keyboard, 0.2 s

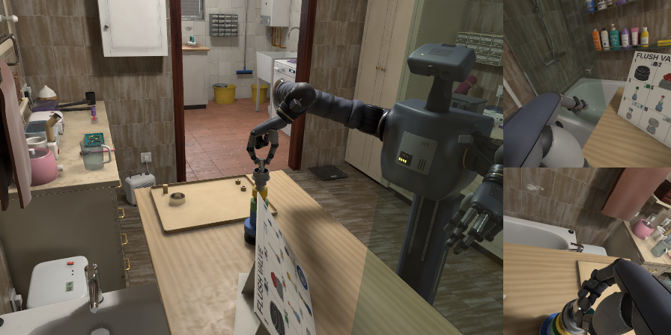R 49 445 1075, -2 98 -20, -99 1 12, 15, tips 15 32 124, 24 63 125, 6 60 125, -11 42 56, -22 42 51. L 428 435 678, -48 88 -3, 37 23 90, 96, tips 15 13 123, 24 -105 124, 6 -106 125, -10 -40 66, -21 -39 59. Base. Camera 727, 2 40 92, 100 -4 0

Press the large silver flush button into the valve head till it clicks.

R> f1 x15 thumb 0 1 0
